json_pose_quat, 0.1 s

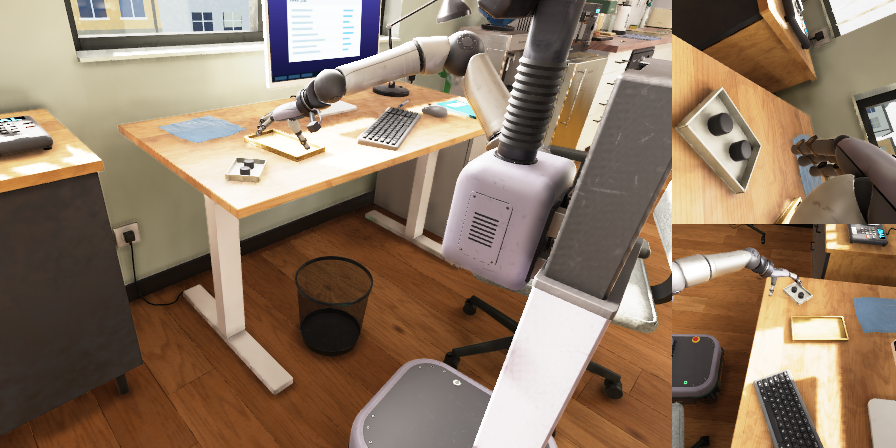R 601 -4 829, 27 -21 -94, 89 43 16, 81, tips 15 -25 97, 19 102 98, 3 104 102, -11 102 97. Camera -132 706 1190, 53 -68 -50, -77 -64 6
{"arm": {"position": [0.601, -0.004, 0.829], "rotation": [0.175, 0.534, 0.827, -0.013], "gripper": 0.081, "thumb": [0.015, -0.025, 0.097], "index": [0.019, 0.102, 0.098], "middle": [0.003, 0.104, 0.102], "ring": [-0.011, 0.102, 0.097]}}

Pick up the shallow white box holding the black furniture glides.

{"arm": {"position": [0.621, 0.030, 0.817], "rotation": [0.220, 0.490, 0.842, -0.054], "thumb": [0.014, -0.026, 0.096], "ring": [-0.012, 0.102, 0.097]}}
